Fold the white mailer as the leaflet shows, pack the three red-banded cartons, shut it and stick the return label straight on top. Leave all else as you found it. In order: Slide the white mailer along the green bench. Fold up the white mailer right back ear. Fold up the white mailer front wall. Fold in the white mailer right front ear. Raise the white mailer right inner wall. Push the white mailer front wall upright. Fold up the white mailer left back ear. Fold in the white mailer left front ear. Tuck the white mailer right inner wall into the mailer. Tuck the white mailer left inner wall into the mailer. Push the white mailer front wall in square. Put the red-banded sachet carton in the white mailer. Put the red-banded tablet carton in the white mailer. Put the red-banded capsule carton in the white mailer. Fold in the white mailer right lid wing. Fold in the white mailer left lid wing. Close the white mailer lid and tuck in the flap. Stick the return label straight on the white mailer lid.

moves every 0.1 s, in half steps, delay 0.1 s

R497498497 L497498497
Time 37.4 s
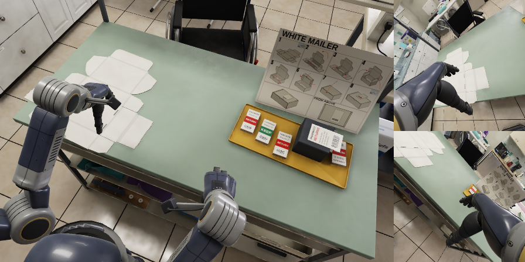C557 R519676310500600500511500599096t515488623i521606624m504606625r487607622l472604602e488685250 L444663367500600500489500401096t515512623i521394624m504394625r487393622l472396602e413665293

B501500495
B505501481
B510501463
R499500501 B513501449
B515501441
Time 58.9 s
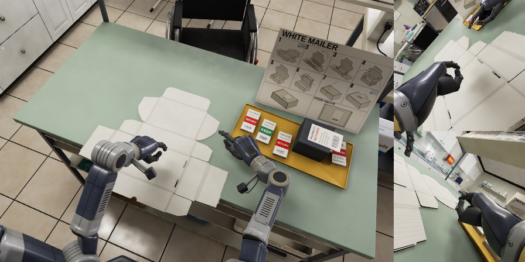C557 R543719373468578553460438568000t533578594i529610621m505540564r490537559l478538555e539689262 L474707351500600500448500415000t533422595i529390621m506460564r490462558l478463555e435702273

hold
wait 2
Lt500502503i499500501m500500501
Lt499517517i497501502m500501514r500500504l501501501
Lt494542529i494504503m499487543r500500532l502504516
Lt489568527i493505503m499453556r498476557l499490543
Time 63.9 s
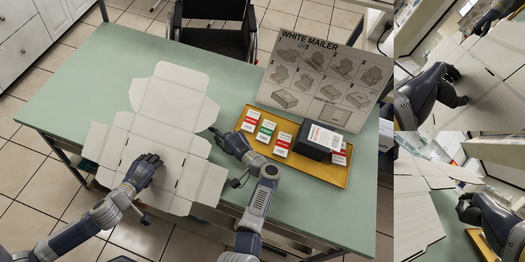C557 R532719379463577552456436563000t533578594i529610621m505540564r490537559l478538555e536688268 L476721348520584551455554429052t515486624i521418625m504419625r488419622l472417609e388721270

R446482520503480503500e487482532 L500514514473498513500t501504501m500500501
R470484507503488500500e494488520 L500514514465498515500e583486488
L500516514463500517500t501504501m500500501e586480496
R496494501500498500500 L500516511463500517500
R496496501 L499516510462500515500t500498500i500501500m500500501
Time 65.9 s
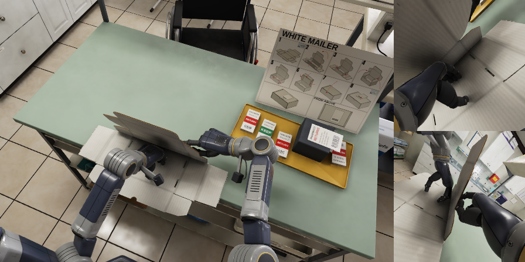C557 R514706358462591518417458538000t533578594i529612620m505540564r490537559l478538555e544676268 L477721351499600497449497414052t515487624i521420625m504420625r488419622l472417609e429706273

Ri501498501
Rt500500501
Lm500498501
Ri501497502
L494520497i500497500
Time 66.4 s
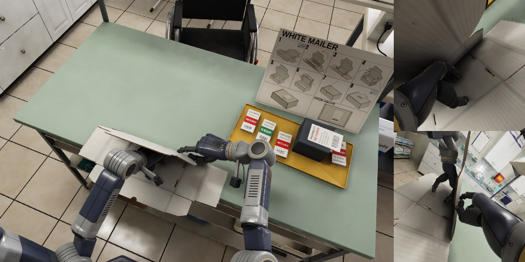C557 R513707355464592515415461536000t533578595i529612620m505540564r490537559l478538555e544676266 L477721351499600497449497414052t515487624i521420626m505420625r488419622l472417609e429706273

Ri501495502
R500500503i500496501 Lm499498501
R510494527504506507500i500496501
R520486557508514514500i500497501e487490535
R520492562510518516500
R517504557511522517500i501500500
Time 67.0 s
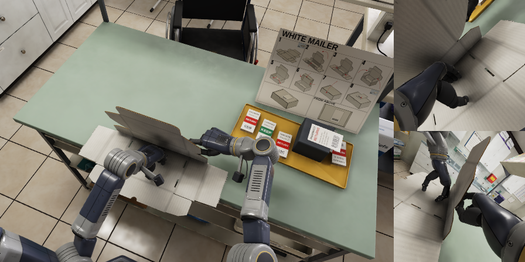C557 R516705363459589521421454540000t533578595i529608622m505540564r490537559l478538555e543675270 L477721351499600497449497414052t515487624i521420625m504420625r488419622l472417609e429706273

R514516551513524518500i500502499
R513522547513526518500 Li501497500
R513528544511526514500
R518532538510526510500
R541524513500522500500
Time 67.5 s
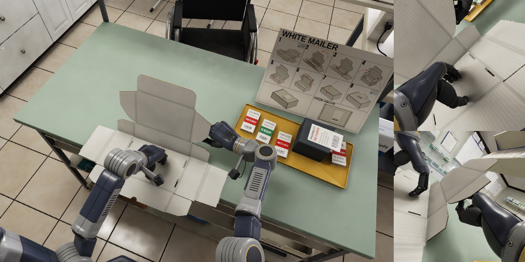C557 R520710377453579540440438551000t533578595i529610621m505540564r490537559l478538555e537681275 L477721351498600497449496414052t515487624i521420625m504420625r488419622l472417609e429706273

R567512482489514489500e524484482
R582504466483510480500e535466479 Li501497501
R578502465483508480500
R548500478487504487500
Lm499498502
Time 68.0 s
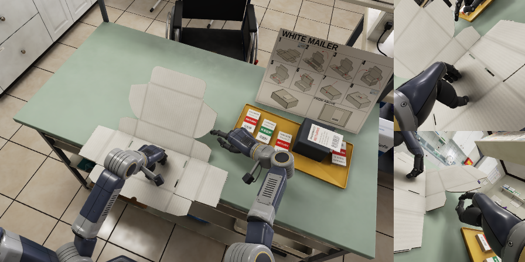C557 R539714372467587536440451564000t533578595i529610621m505540564r490537559l478538555e542677271 L477721351498600497449496414052t515487624i521419625m504419625r488419622l472417609e429707273

hold
hold
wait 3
R496500501
Li502498500
hold
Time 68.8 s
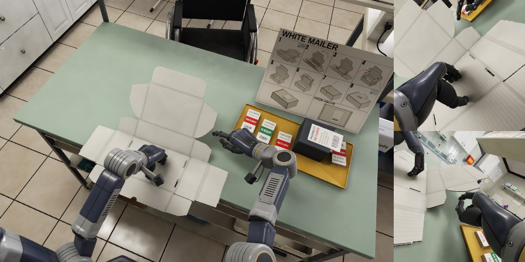C557 R540714371468588535440453564000t533578595i529610621m505540564r490537559l478538555e542676271 L477721351498600497449497414052t515487624i521420626m504420625r488419622l472417609e429707273

hold
hold
Re490512507
Re482524510 Li500498501
Re479524513
R496500501e480520514
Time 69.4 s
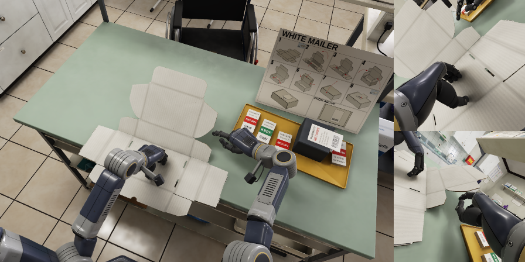C557 R540714372468588535440453564000t533578595i529610621m505540564r490537559l478538555e540679272 L477721351498600497448497414052t515487624i522419625m504420625r488419622l472417609e429706273

Re480518514
Re479518515 Li500498500
Re477514517 Lm500497501
Re477512517 Li499499500
Re477512517
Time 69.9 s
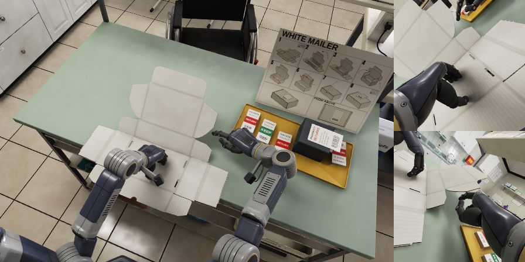C557 R539714372468588535440453564000t533578595i529610621m505540564r490537559l478538555e534684275 L477721351499600497448497414052t515487624i522419626m504420625r488419622l472417609e429706273

Re477510520 Li499499500
Re477508520
Re477504520
Re479502521 Li499499500m501497501
Re479500521
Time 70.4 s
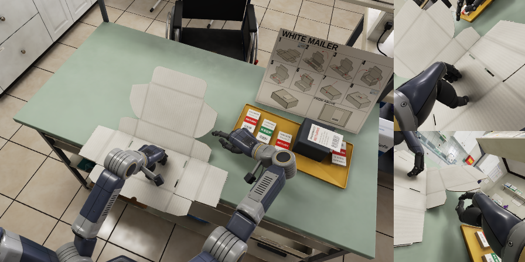C557 R539714372468588535440453564000t533578595i529610621m505540564r490537559l478538555e528687280 L477721351499600497448496414052t515487624i521419625m503420625r488419622l472417609e429706273

R499500499499500499500e479500521
R500512492490498490500e487500513
R501526482479496479500 Li499500500
R500534477473494476500
R494534477475492477500 Li498500500
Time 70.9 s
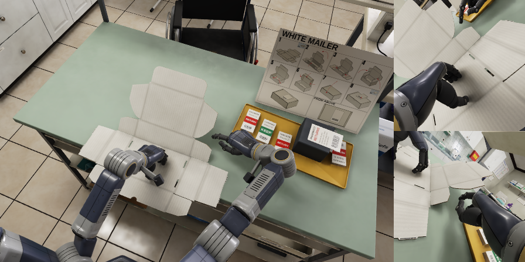C557 R540717369474593527436463567000t533578595i529610621m505540564r490537559l478538555e524688283 L477721351499600497448496414052t515487624i522419625m504419625r488419622l472417609e429707273

R480526472485490484500
R465516462493488493500
R462504448499496499500 Lm501497502
R461490438500504500500 Li499501501
R454478442500510500500 Lm502497502
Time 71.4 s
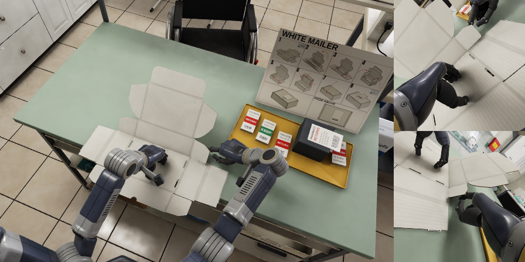C557 R535723359485598514427479566000t533578595i528610621m505540564r490537559l478538555e520696278 L477721351499600497448496414052t515487624i521419625m504420625r488419622l472417609e429707273

R442468456500514500500
R432470474499516501500
R425480493499516501500
R424494511500514500500i501500500
R429508525500514500500
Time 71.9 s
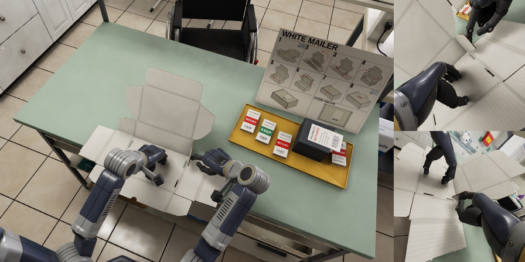C557 R519716349487598516437479575000t533578595i528609621m505540564r490537559l478538555e509709268 L477721351499600497448497414052t515487624i521419626m505420625r488419622l472417609e429707273

R442522538500516500500 Lm500497502
R459530544500516500500i501501500
R476522530500510500500 Li499501500
R494508508i501502500 L493518499m500497501
R523484475500496500500i500502500 L493502499
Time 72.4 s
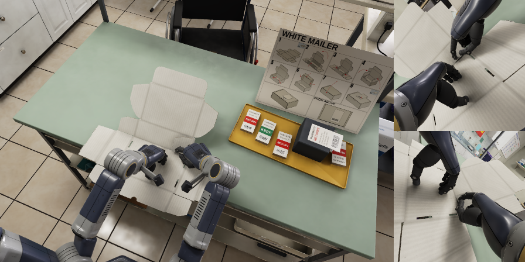C557 R506721357489598517447479583000t533578595i529609622m505540564r490537559l478538555e501712267 L477721351499600497448497414052t515487624i521420626m505420626r488419622l472417609e429706273

R551466446500488500500 L493486499
R577474452500482500500i499502499 L493482504497514503500m499498501
R589492468501480501500i499500500 L494486508499530499500i501500500m499501500
R562498466506492511500i499499500 L494494511500536497500m499503499e508492520
R520496455510506521500i500498500 L494498514500536497500
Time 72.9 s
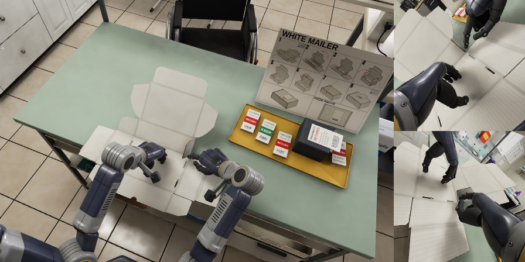C557 R521717349486598516438479576000t533578595i529612621m505540564r490537559l478538555e509709268 L476718352496600495439494421053t515487624i520420626m504417627r488419622l472417609e431705276

R495496446511514526500 L494498511500536497500
R486498443510514527500 L491496511501536499500
R469502440510514527500 L493498513501536499500
R452504438510514524500 L494498514500536497500
R437508436510514521500 L496498513500536497500
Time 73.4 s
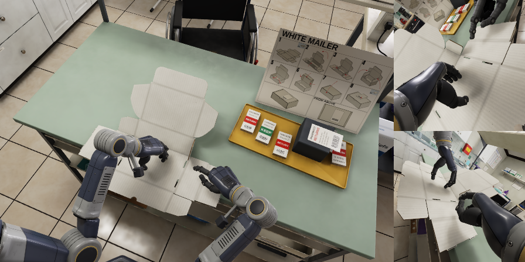C557 R520717335466590528454458578000t533578595i529610621m505540564r490537559l478538555e501716257 L475718355496600497416495446052t515487624i521420626m504420626r488419622l472417609e433703283

R428510436510514518500 L494498511500536497500
R424510437510512518500 L493498513500536497500
R424508437510512518500 L493496513500536497500
R424510437510512518500 L496498513501536499500
R424512440510512518500 L496498513501536499500e507482535
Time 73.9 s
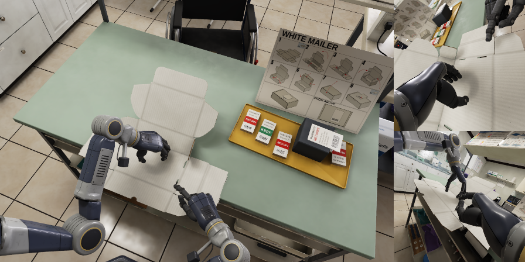C557 R501719318456579542474444578000t533578595i529610621m505540564r490537559l478538555e478721233 L474717359497600498402497479052t515487624i521420626m504420626r488419622l472417609e434700293

R428522450510510516500 L493498513500536497500e507480535
R431532464507508513500 L493498513500536497500
R432538471506508511500 L496500513500536497500
R435538474507508510500e451454436 L496502513500534497500
R456524481e476468456 L496508513501534499500
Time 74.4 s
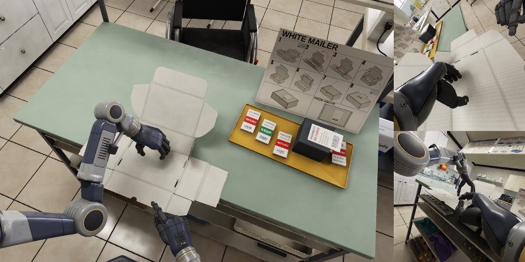C557 R482725306450569553490435576000t533578595i529610621m505540564r490537559l478538555e455711211 L473717363499600499401499514052t515487624i521420626m504420626r488419622l472417609e434695303

L494516511501532499500
R499502499 L497524506500520497500
L499530501
L499520499
hold
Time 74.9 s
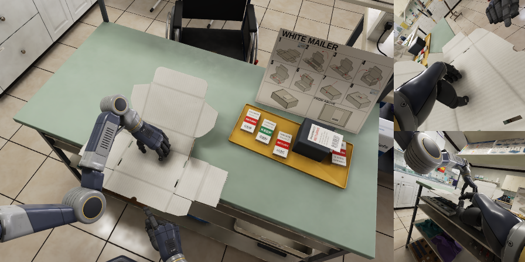C557 R476728304449567555493434574000t533578595i529610621m505540564r490537559l478538555e452707205 L473721366501600500407501536052t516487624i521420626m504420625r488419622l472417609e433693309

Li500499500m501500500
hold
Lm501499500
Lt499499500
R493518504
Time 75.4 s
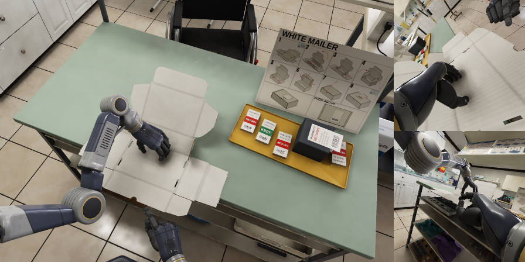C557 R476728304449567555493434574000t533578595i529610621m505540564r490537559l478538555e452707205 L473721366501600500407500536052t515487624i521420625m504420625r488419622l472417609e432693309

R479556515 Li500499500
R472574531501500501500 Lt499499500
R480566551 Lm499500500
R490536555
R497492545
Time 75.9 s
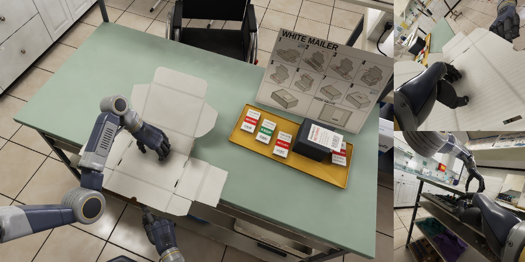C557 R471743312449566555493433574000t533578595i529610621m505540564r490537559l478538555e455710208 L473721366501600500407500536052t515487624i521420625m504420625r488419622l472417609e432693309

R500456528497500497500
R503432514494502494500 L497516497500500500500t499498501
R503424508489502489500 Lm500499501
R506432509482502482500i500503499
R511444514476504476500i501504499 Lt498498500m501500500
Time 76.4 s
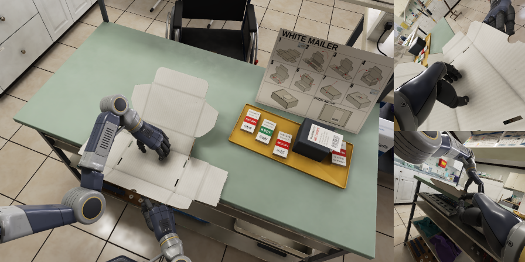C557 R472729318454573551489439578000t533578595i528607622m505540564r490537559l478538555e459712209 L473721366500600501407500536052t515487625i521420625m504419626r488419622l472417609e433693309

R513452518475506474500 Li500499500m500501500
R511458520475506477500i501505498
R510464521473508479500i500505498 Lm500501500
R510468527473510479500
R510472530473510479500
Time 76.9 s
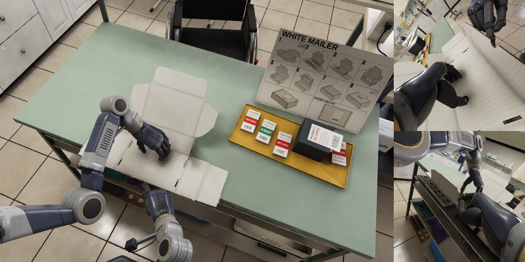C557 R475719322474591532483463591000t533578595i529604623m505540564r490537559l478538555e470717217 L473721366500600501407500536052t515487625i521420625m504419625r488419622l472417609e432693309

R513482538476510482500i499508497
R520500554480508486500i499509497
R520512551486506491500i499510496 Lt500498500
R511510528i498511496
Ri498511495 Li500500501
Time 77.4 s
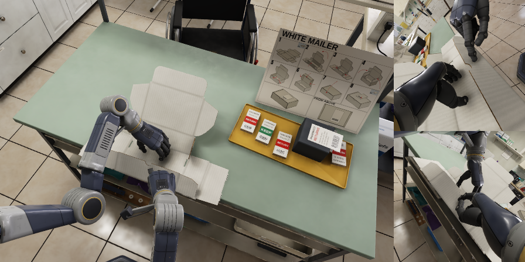C557 R479717332488598517485482597000t533578595i530608622m505540564r490537559l478538555e486721239 L473721366500600501407500536052t514487624i521419625m504420625r488419622l472417609e432693309

R501506501i498509496 Lt501498500m501500500
hold
Ri498506498 Li501500500
L497518497m499500500
Ri498504498
